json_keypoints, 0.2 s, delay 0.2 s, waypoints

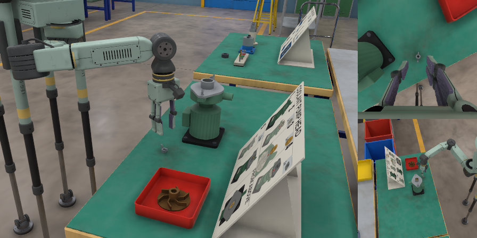R 713 -9 96, 4 1 -100, -23 -97 -2, 43. Base. Camera 1318 -735 585, -54 71 -44, 79 62 3
{"arm": {"points": [708.5, -10.5, 216.4, 720.6, 21.2, 97.0, 706.2, -40.0, 95.9]}, "base": [0.0, 0.0, 0.000]}

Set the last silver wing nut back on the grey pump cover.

{"arm": {"points": [712.6, -9.9, 193.4, 720.9, 20.9, 73.5, 704.6, -39.9, 73.3]}, "base": [-0.2, 0.4, 0.000]}
